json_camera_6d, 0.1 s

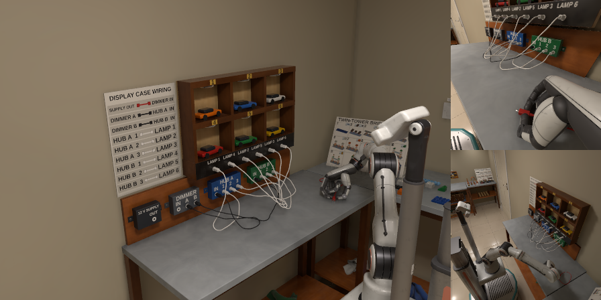R 519 241 1898, -16 97 -17, -92 -8 37, 0, tips 25 51 154, 26 81 157, 9 63 90, -14 59 81, -31 59 73. Base. Camera 835, -4 -95 -31
{"arm": {"position": [0.519, 0.241, 1.898], "rotation": [-0.346, -0.219, -0.912, -0.925, -0.083, 0.371], "gripper": 0.000, "thumb": [0.025, 0.051, 0.154], "index": [0.026, 0.081, 0.157], "middle": [0.009, 0.063, 0.090], "ring": [-0.014, 0.059, 0.081], "little": [-0.031, 0.059, 0.073]}, "base": [0.000, 0.000, 0.000]}

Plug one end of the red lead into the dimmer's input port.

{"arm": {"position": [0.518, 0.211, 1.889], "rotation": [-0.384, -0.224, -0.896, -0.906, -0.097, 0.413], "gripper": 0.000, "thumb": [0.025, 0.055, 0.152], "index": [0.027, 0.076, 0.154], "middle": [0.009, 0.063, 0.090], "ring": [-0.015, 0.060, 0.080], "little": [-0.031, 0.059, 0.072]}, "base": [0.000, 0.000, 0.000]}
